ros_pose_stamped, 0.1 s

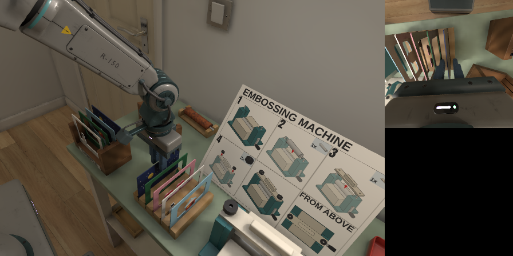R 462 -19 121, 0 0 -100, -10 99 0, 20. Camera 226 -351 608, 54 51 -66, 74 -67 8
pose: {position: {x: 0.4620, y: -0.0188, z: 0.1207}, orientation: {x: -0.052, y: 0.999, z: 0.000, w: 0.002}}
gripper: {position: 0.0196}

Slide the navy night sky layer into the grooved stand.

pose: {position: {x: 0.4621, y: -0.0185, z: 0.1175}, orientation: {x: -0.052, y: 0.999, z: 0.000, w: 0.003}}
gripper: {position: 0.0000}
